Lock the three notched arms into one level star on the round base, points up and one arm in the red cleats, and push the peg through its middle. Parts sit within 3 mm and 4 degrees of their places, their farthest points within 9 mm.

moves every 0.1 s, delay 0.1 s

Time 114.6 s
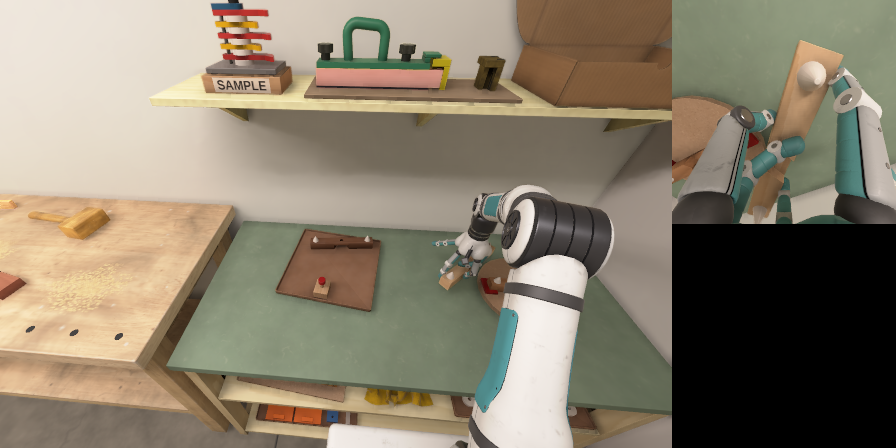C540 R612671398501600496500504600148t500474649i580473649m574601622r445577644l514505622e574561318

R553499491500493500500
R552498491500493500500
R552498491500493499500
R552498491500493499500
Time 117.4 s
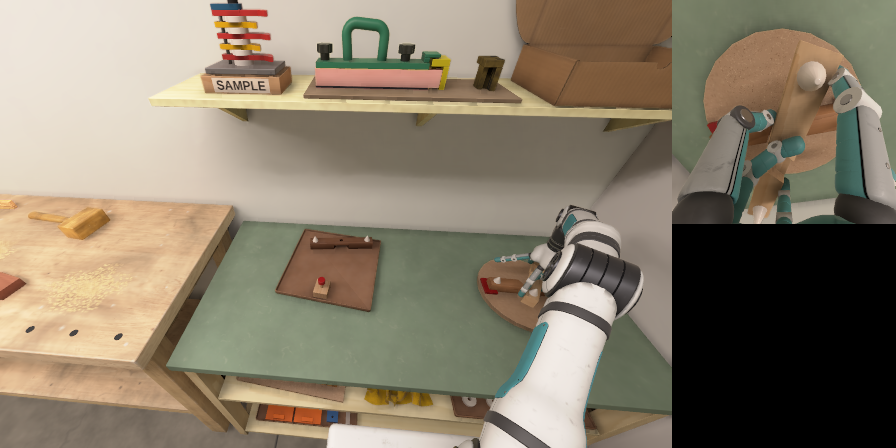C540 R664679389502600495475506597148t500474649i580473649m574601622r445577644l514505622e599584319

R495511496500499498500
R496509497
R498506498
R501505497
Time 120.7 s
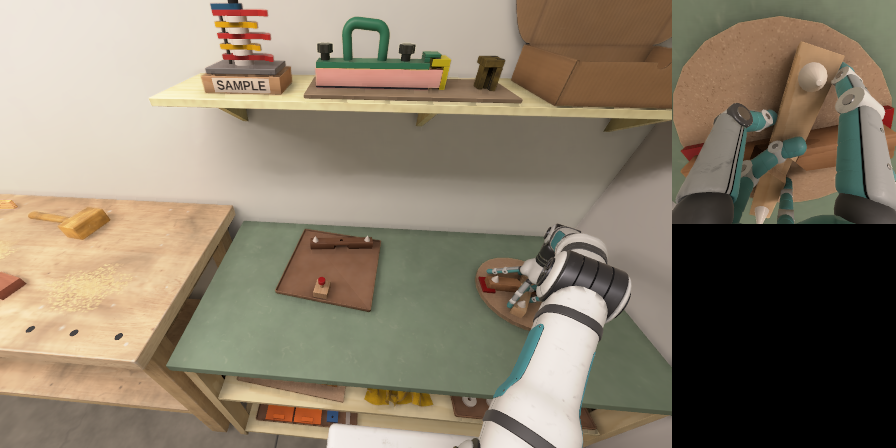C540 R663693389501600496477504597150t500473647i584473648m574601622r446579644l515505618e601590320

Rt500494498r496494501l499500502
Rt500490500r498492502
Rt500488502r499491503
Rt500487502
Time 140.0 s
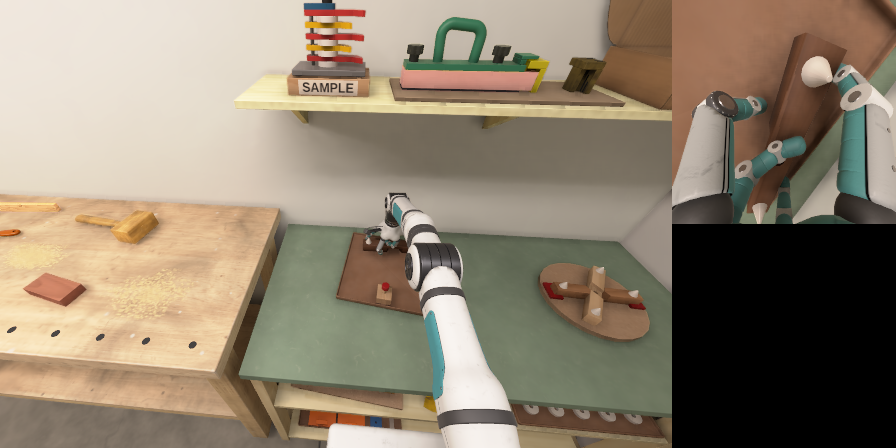C540 R554697452501599516566488574158t500455647i582473647m574601622r445575646l514505620e550605344

Rr499499499
Rt500509501r498503498
Rt500503503r498504497
Rt500503503i500501500r499505497
Rt500505502r500501500
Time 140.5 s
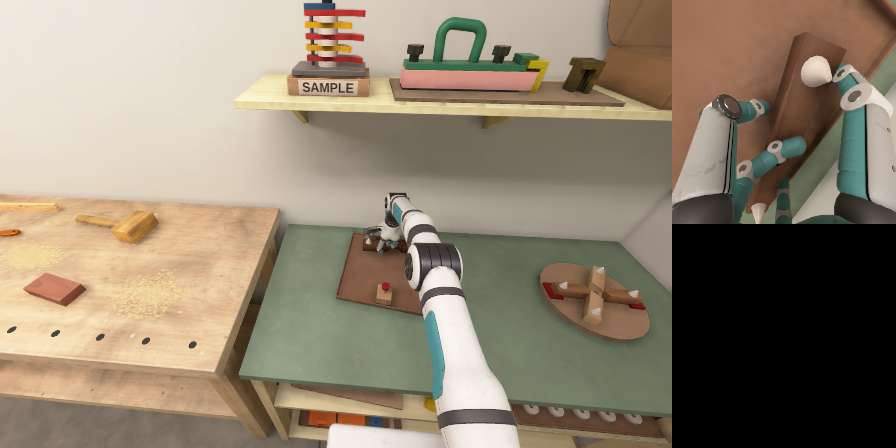C540 R554697452501599515567488574158t500459649i582473647m574601622r444577644l514505620e550605344

Rt500508500r501499501
Rt500510500l499500502
Rt500511498i500499500r501498501
Rt500511498l499499502
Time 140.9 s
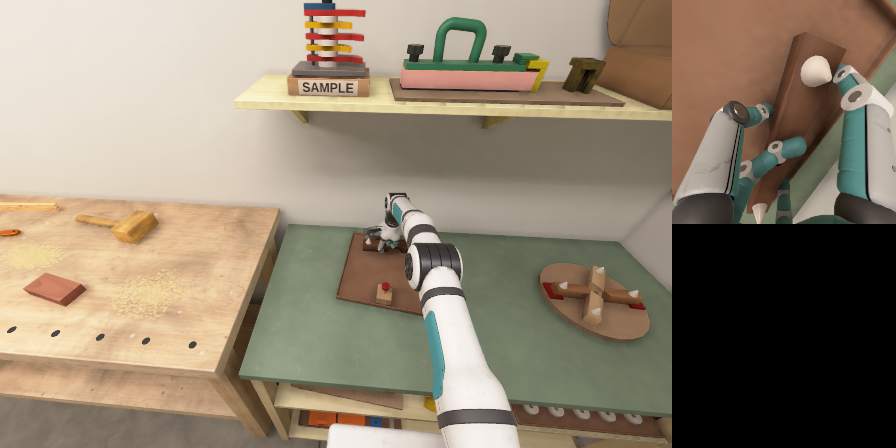C540 R554697452501599515567488574152t500468650i582474647m574601622r444577644l515505620e550605344

Rt500513497r501498502
R501500498t500513496i499498500r501496502l499498501
Rt500515494i499496500r501494503l499498501
Rt500516493i498494500r501490504
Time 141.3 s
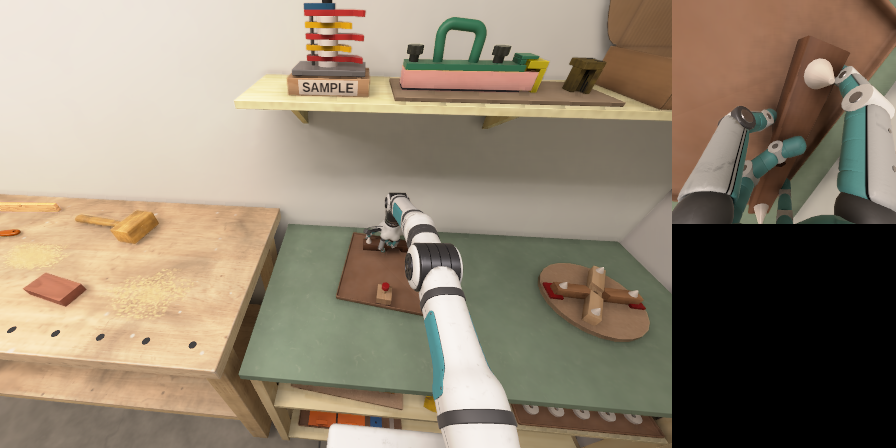C540 R554697452501599515567488574149t500475649i583476647m574601622r445579644l515504621e550605344

Rt500517492i497494500r500489503
hold
hold
hold
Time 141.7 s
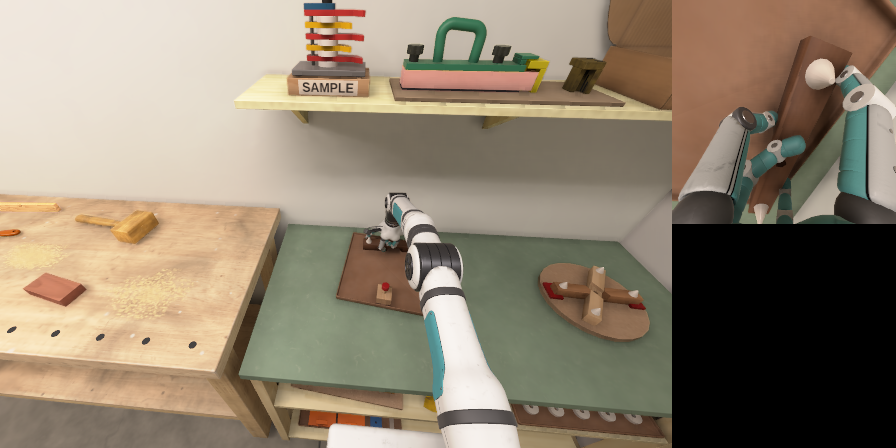C540 R554696452501599515566488574146t500477648i584476646m574601622r446577644l514504621e550605344

hold
R500496497
R500490497
R501484498t500506498l500501499
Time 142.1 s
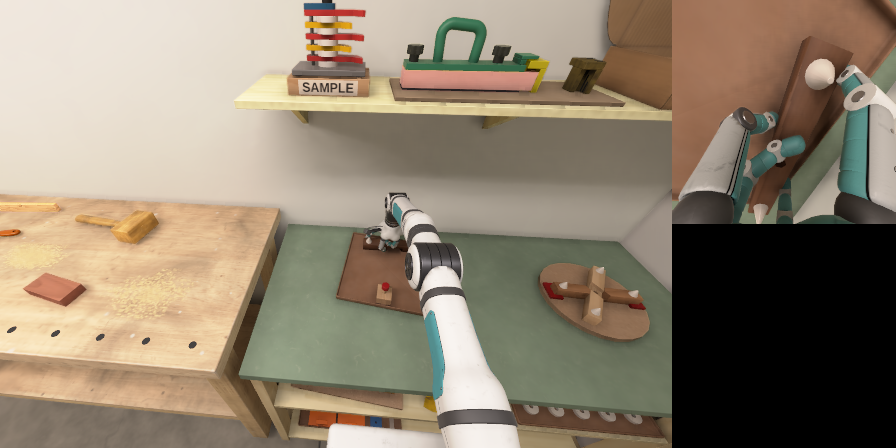C540 R554696451501599515566488574144t500478648i584476646m574601622r446576645l514503621e550603344

R501478499t500509496r499494501
R501473499t500513494
R501467498t500516492i496496501r498496501
R501459498t500517491
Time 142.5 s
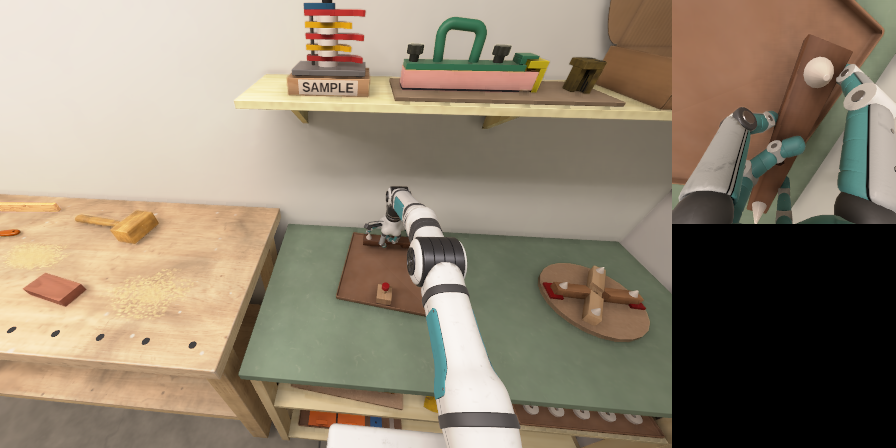C540 R554687451501599516567488574144t500477649i584475646m574601622r446575645l514504621e550597342

R501454495t500518490
R500461484
R499472472
R498482465
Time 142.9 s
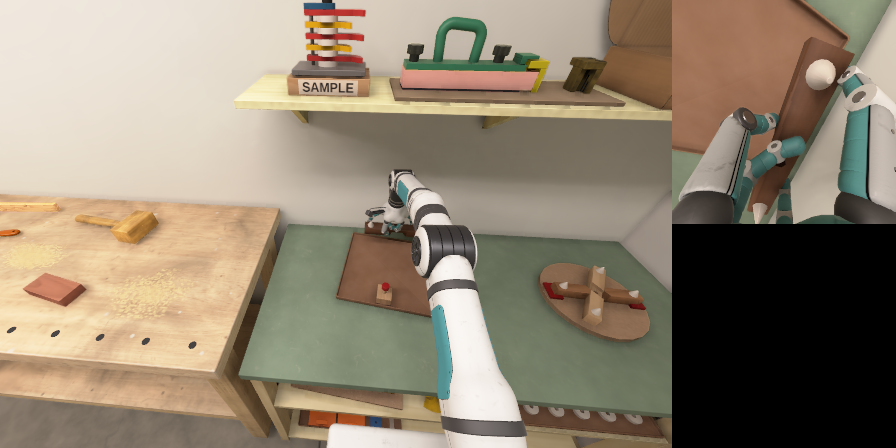C540 R553670447501599516567488574144t500479647i585477646m574601622r446577644l514504620e549581336

R498491461
R498498467
R499499483
hold
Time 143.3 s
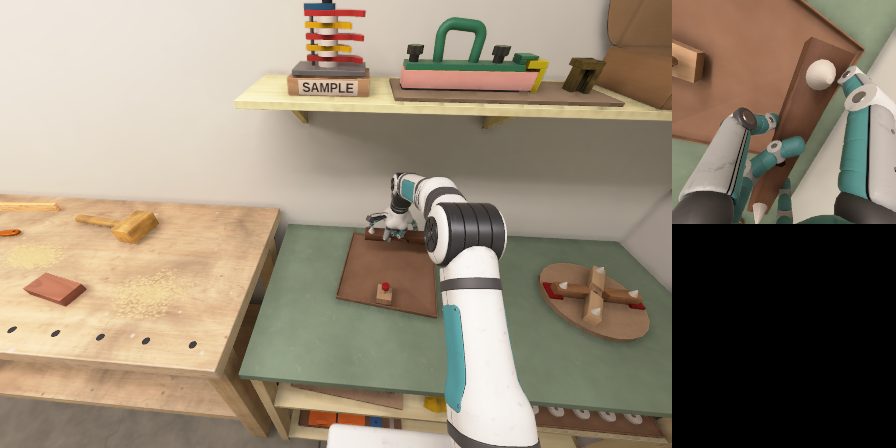C540 R552667434501599516567487574144t500479647i585477646m574601622r446577644l514504620e549567329

R501499500
hold
hold
hold
R501497499
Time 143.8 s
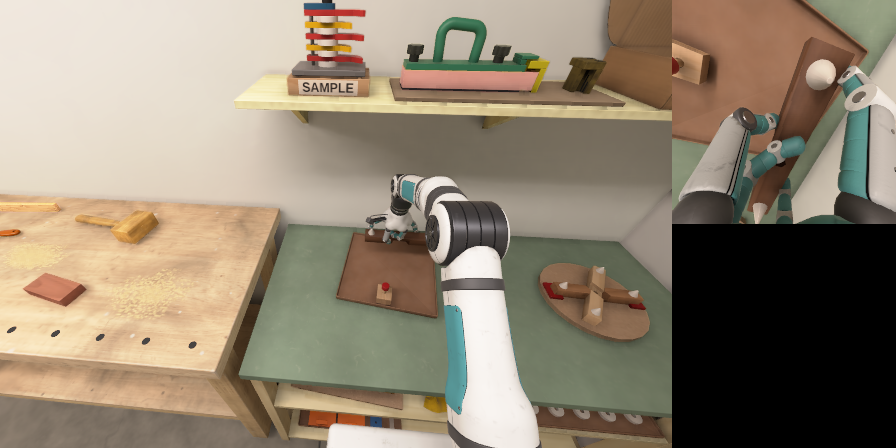C540 R552668433501599516567488574144t500479647i585477646m574601622r446577644l514504620e549567329

hold
hold
hold
B500497500
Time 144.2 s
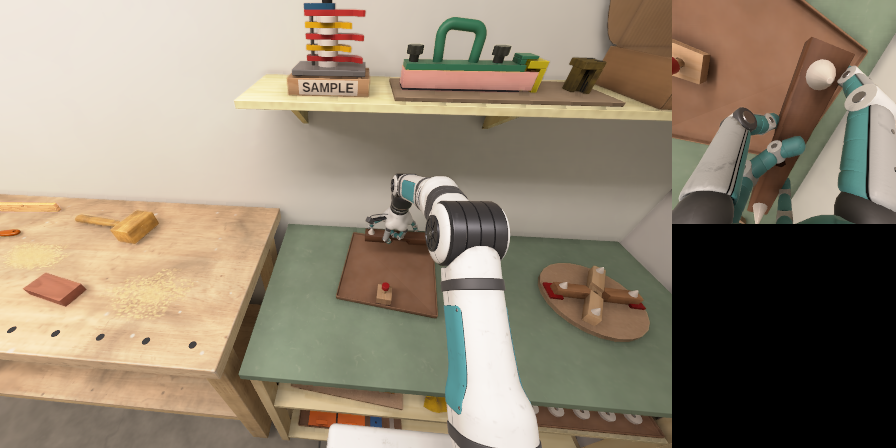C540 R552667433501599515567488574144t500479647i585477646m574601622r446577644l514504620e549567329

B500489500
B500477500
B499464500
B499453499
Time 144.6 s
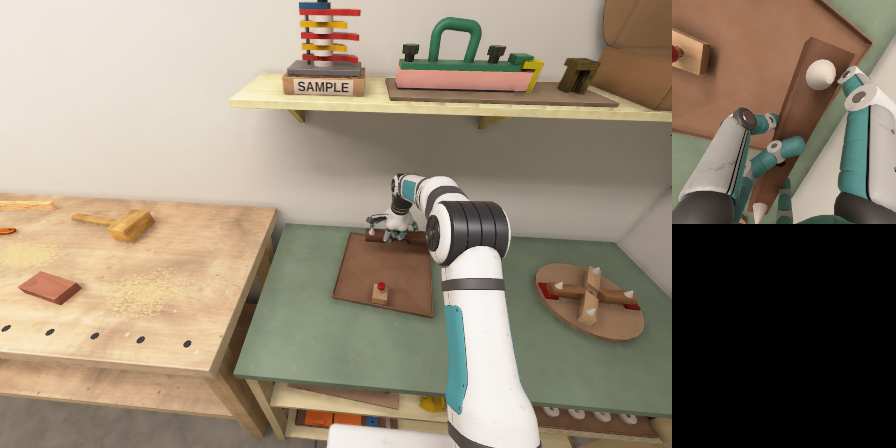C540 R553667433501599515567488574144t500479647i585477646m574601622r446577644l514504620e551567328

B499445499
B499440500
B499437500
B499436499
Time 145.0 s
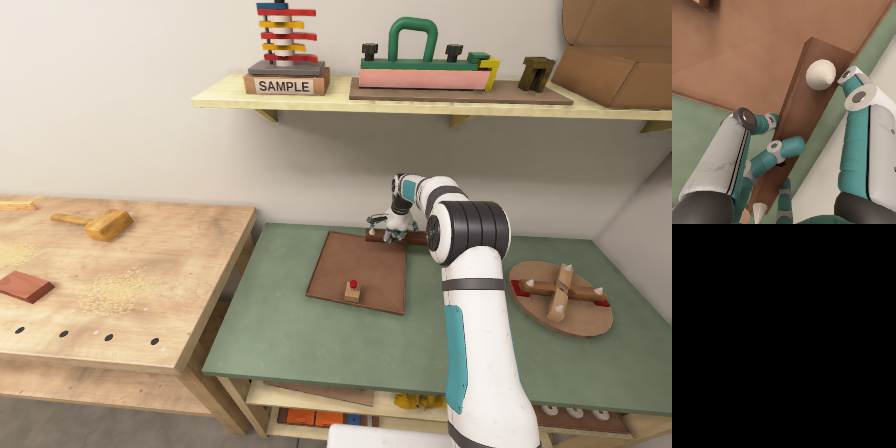C540 R552667433501599515567488574144t500479647i585477646m574601622r446577644l514504620e549567329

B499437499
B499441500
B500448500
B500456499
